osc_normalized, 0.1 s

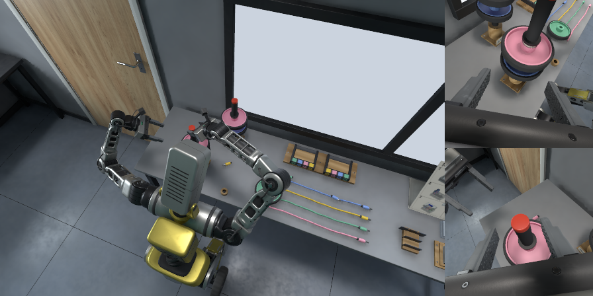R 388 100 393, 29 74 -61, 93 -37 0, 62. L 348 276 317, 36 -70 -62, -89 -46 0, 80. Base. Camera -226 -314 1386, 48 22 -85, 38 -92 -2

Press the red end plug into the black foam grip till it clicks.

[-0.034, -0.097, 0.034, 0.000, 0.000, 0.000, -0.15, 0.000, 0.000, 0.000, 0.000, 0.000, 0.000, -0.45, 0.000, 0.000, 0.000]
